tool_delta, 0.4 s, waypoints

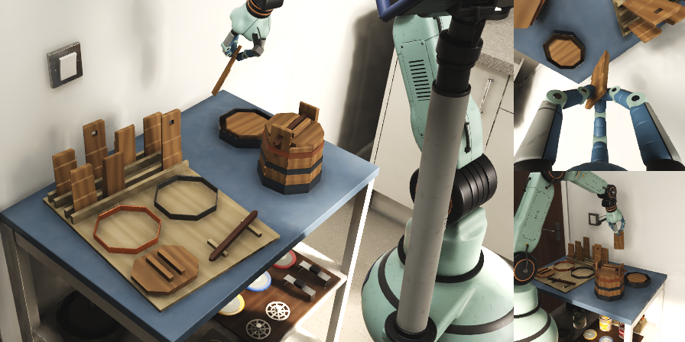R 4 782 1468, -31 90 31, -90 -38 23, 3, tips 0 -15 146, 5 5 143, -6 5 143. Base. Camera 1079, 5 61 79, 100 -7 0

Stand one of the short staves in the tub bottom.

R394418548518503477498t500518491i485489488m515489488 B500500500
